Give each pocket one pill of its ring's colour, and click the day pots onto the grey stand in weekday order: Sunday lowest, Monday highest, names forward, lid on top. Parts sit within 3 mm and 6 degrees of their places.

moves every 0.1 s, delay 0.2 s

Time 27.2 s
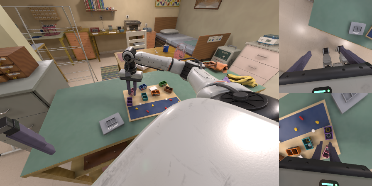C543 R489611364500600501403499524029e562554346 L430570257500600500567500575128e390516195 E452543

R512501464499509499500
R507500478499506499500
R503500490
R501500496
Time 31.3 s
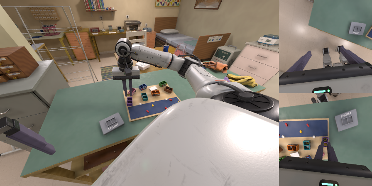C543 R484597351499600500400499491016e557551347 L430570257500600500567500575128e390516195 E452543

hold
hold
R500507500
R500516500
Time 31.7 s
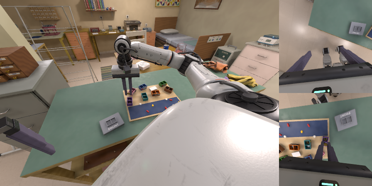C543 R484596351500600500400500492016e556548348 L430570257500600500567500575128e390516195 E452543

R500530500
R500540501
R501534501
R501520500
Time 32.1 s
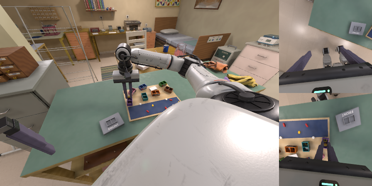C543 R484605351500600500400500492016e557551347 L430570257500600500567500575128e390516195 E452543

R500509500
hold
R500500500
hold
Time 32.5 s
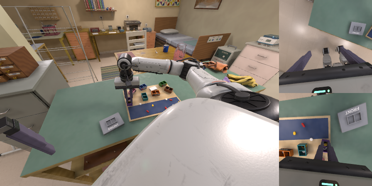C543 R484613352500600500400500492016e559554346 L430570257500600500567500575128e390516195 E452543

hold
hold
R500500500500500500512
hold
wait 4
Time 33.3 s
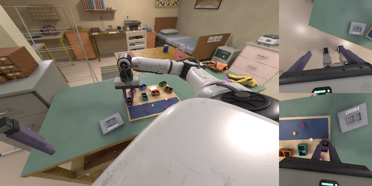C543 R484613352500600500400500492028e559554346 L430570257500600500567500575128e390516195 E452543

R502498500
R505495500
R512494500
R523495500
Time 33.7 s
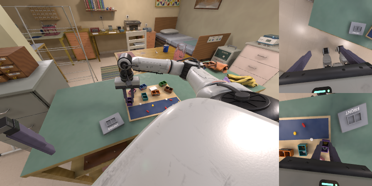C543 R485613352500600500400500492028e559554346 L430570257500600500567500575128e390516195 E452543

R531498500
R533500500
R527500500
R517500500
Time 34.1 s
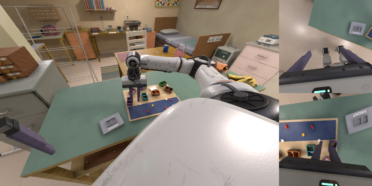C543 R496611352500600500400500492028e568550344 L430570257500600500567500575128e390516195 E452543

R507500500
R502500500
hold
hold
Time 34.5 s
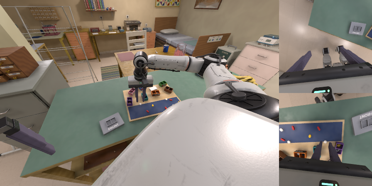C543 R502611352500600500400500492028e576547342 L430570257500600500567500575128e390516195 E452543

R500506500
R500513500
R500518500
R500519500
R500515500
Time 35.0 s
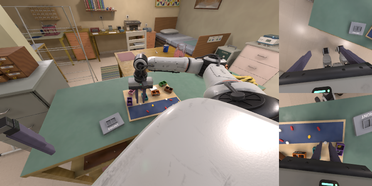C543 R502615351500600500400500492028e576548342 L430570257500600500567500575128e390516195 E452543

R500510500
hold
hold
hold
